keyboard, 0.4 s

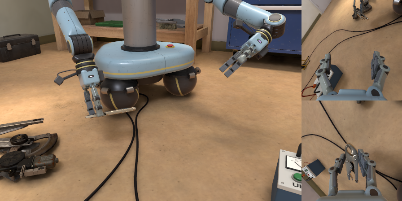R -180 355 698, 22 91 -35, -46 42 79, 37. L 261 228 772, -74 51 -44, -10 56 82, 104. Camera 502, -1 41 91, 100 2 0

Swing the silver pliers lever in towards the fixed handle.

R> a105 f31 w11 i13 e19 j8 x36 L> d1 r1 x1
